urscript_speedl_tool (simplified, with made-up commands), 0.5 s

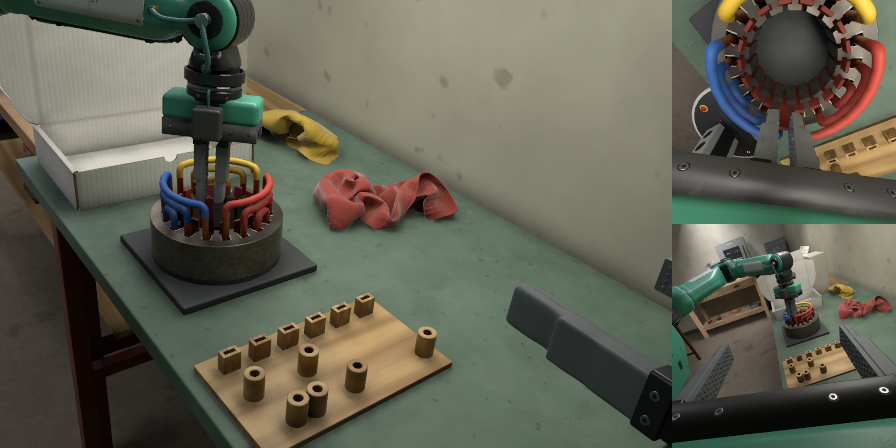R 159 180 272, -51 7 86, 86 12 50, 110. L -122 371 729, -2 99 -10, 100 2 -4, 11. Camera 496, 4 48 87, 100 -9 0

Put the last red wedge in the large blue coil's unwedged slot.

right: speedl(in_tool([0.000, 0.000, 0.000, 0.00, 0.00, 0.00]), a=5)
right: rq_move(0)
left: speedl(in_tool([0.002, 0.000, 0.024, 0.00, 0.00, 0.00]), a=5)
left: rq_move(255)
